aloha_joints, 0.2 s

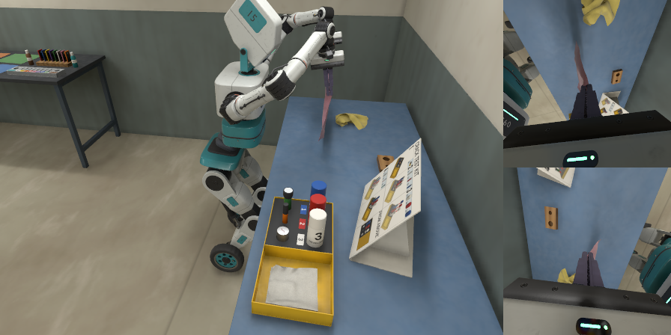R joints 129 29 -86 85 -62 104 -30, 442 -112 326, 18 11 -98, -98 -3 -18, 2. L joints 151 41 -117 92 -37 80 138, 435 131 338, 18 -41 -89, 98 7 17, 2. Torso joints 280. Base. Camera 414 -1517 888, -18 80 -57, 98 21 -1
[2.630, 0.717, -2.042, 1.598, -0.650, 1.402, 2.405, 0.02, 2.259, 0.509, -1.497, 1.477, -1.086, 1.823, -0.521, 0.01, 0.280, 0.000, 0.000, 0.000]

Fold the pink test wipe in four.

[2.666, 0.751, -2.035, 1.663, -0.618, 1.420, 2.446, 0.03, 2.297, 0.535, -1.512, 1.535, -1.009, 1.826, -0.474, 0.00, 0.281, 0.000, 0.000, 0.000]
